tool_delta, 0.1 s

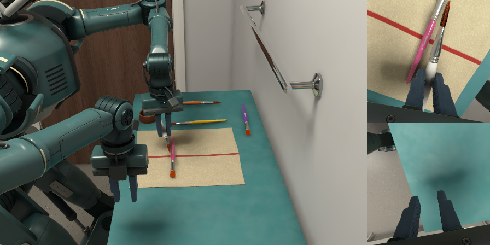R -144 586 675, 1 100 1, 100 -1 0, 26. L -74 619 987, 1 100 0, -98 1 -19, 13. Base. Camera 679, -1 51 86, 100 3 0

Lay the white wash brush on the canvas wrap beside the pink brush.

R500500500500500500500 L536518508500500517495
